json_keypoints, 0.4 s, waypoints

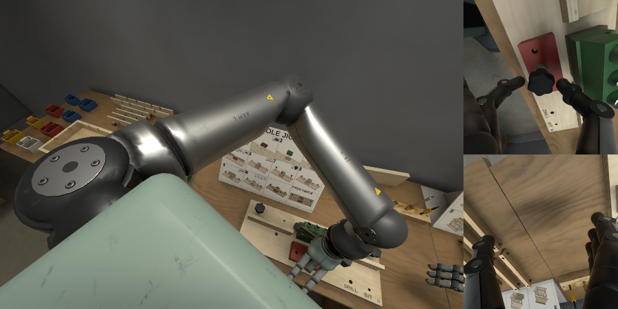R 519 -432 121, 0 0 -100, 0 100 0, 126, tips 0 -75 145, 23 74 147, 0 74 147, -23 74 147. L 342 -84 95, 0 0 -100, 100 -2 0, 43, tips 0 31 145, 23 -102 129, 0 -30 146, -23 -103 129. Base. Head 42 53. Camera 111 47 731, 45 41 -80, 67 -75 0
{"right": {"points": [518.5, -432.3, 241.5, 518.7, -505.2, 121.4, 518.4, -359.1, 121.6], "thumb": [0.0, -75.4, 145.1], "index": [23.0, 73.7, 146.7], "middle": [0.0, 73.7, 146.7], "ring": [-23.0, 73.7, 146.7]}, "left": {"points": [341.9, -83.1, 214.9, 373.4, -84.2, 94.9, 310.5, -83.0, 94.9], "thumb": [0.0, 30.9, 144.6], "index": [23.0, -102.3, 129.5], "middle": [0.0, -29.6, 146.4], "ring": [-23.0, -102.6, 129.2]}, "base": [0.0, 0.0, 0.000], "head": [0.728, 0.918]}

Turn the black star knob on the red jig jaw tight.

{"right": {"points": [518.2, -432.5, 241.3, 518.5, -505.5, 121.3, 518.2, -359.4, 121.4], "thumb": [0.0, -75.3, 145.1], "index": [23.0, 73.6, 146.8], "middle": [0.0, 73.6, 146.8], "ring": [-23.0, 73.6, 146.8]}, "left": {"points": [342.0, -83.8, 214.6, 363.0, -59.8, 94.7, 321.3, -107.2, 94.5], "thumb": [0.0, 31.8, 144.5], "index": [23.0, -102.3, 129.6], "middle": [0.0, -30.3, 146.3], "ring": [-23.0, -103.2, 128.9]}, "base": [0.0, -0.1, 0.000], "head": [0.727, 0.918]}
